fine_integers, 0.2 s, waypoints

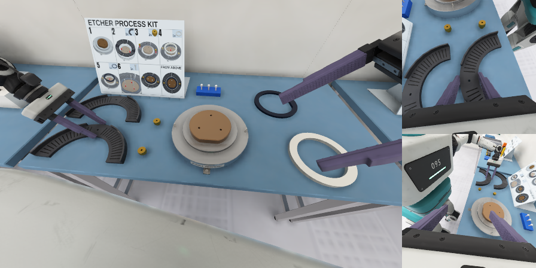R 328 -106 248, -20 73 -65, 96 28 2, 128. L 357 490 19, 9 -52 -85, -99 -17 -1, 56. Camera 142 20 413, 59 16 -79, 26 -97 0
32822,-10568,24848,-14118,-19124,-6747,12800,35664,48961,1866,20766,-17621,6040,5570

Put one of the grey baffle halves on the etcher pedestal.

32805,-10595,24848,-14115,-19124,-6752,12800,35602,48947,2535,20770,-17582,6004,4574
